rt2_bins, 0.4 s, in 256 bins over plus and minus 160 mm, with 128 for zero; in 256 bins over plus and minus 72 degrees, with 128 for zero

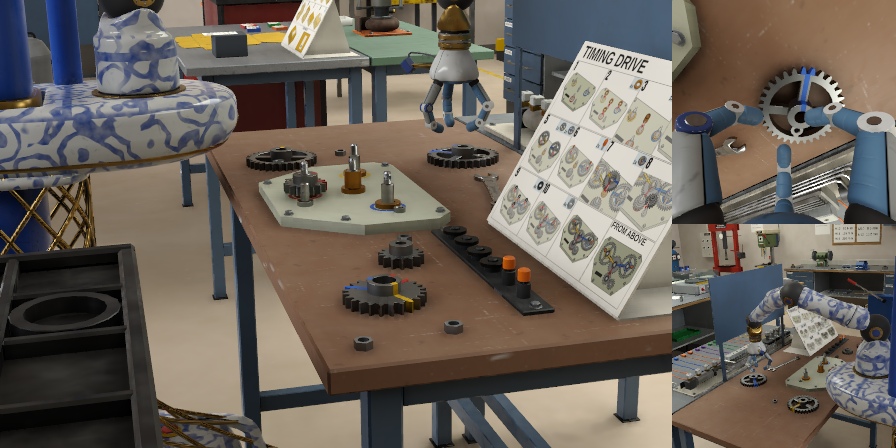R 627 -1 65, -1 0 -100, 92 38 -1, 50, tips 0 -34 135, 28 17 134, -28 16 134. Base. Camera -8 -1839 452, 21 94 -28, 97 -22 -3

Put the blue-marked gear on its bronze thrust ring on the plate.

0 145 138 117 128 128 128 164 128 128 128 128 128 128 128 128 128 128 128 128
